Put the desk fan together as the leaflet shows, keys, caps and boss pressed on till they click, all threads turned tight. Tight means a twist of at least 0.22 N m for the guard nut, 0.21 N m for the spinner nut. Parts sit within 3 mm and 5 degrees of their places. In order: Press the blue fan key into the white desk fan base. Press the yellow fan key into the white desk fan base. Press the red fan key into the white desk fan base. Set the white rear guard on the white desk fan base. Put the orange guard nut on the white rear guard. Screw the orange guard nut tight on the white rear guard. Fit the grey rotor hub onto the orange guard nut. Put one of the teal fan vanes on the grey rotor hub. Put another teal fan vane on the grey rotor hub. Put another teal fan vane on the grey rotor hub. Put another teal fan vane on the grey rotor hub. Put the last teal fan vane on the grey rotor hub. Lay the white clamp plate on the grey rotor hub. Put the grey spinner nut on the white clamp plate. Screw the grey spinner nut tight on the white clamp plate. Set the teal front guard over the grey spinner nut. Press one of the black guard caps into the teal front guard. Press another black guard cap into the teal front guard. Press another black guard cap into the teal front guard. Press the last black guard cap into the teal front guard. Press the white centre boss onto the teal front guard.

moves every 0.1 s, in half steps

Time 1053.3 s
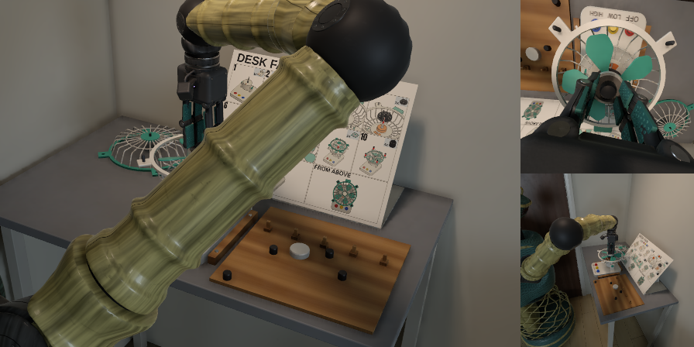C529 R478634527500600500414500551035e530553422

R497500499500390500500e542552511
R497500499500390500500
R500502500498390501500e533548512
R498500501498392501500
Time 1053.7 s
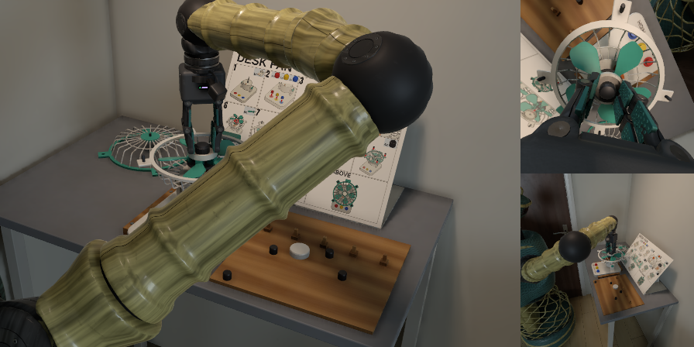C529 R477634527500600500404500471035e538564424

R498500501500394500500e526540511
R499500498500394500500
R500500500500394500500e522538511
R498500501500394500500
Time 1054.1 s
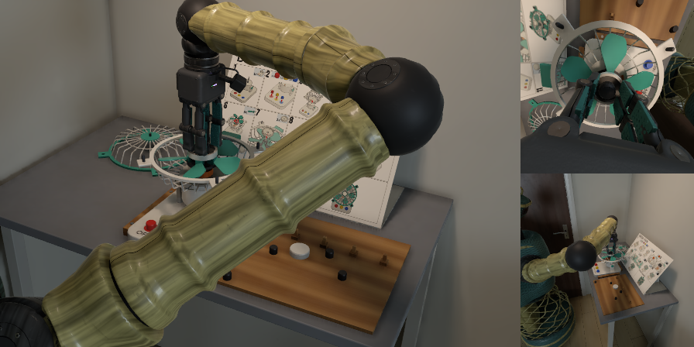C529 R477634527500600500455500411035e543572427

R498500501500396500500e517534511
R497500499498396501500
R500502500498394501500e515532510
R500500500500394500500
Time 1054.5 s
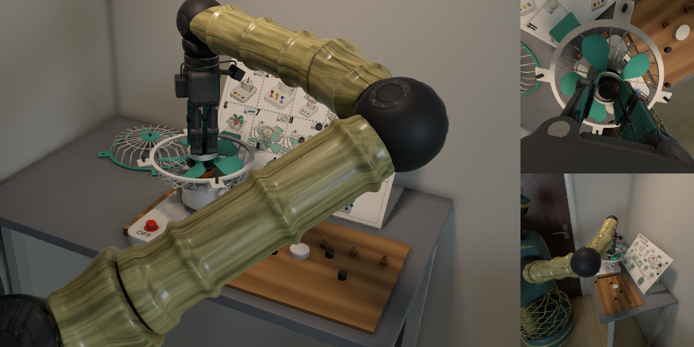C529 R477634527500600500532500405035e546579429

R500500500500396500500e514530509
R497500499500396500500
R498500501500394500500e511530512
R498498501500394500500
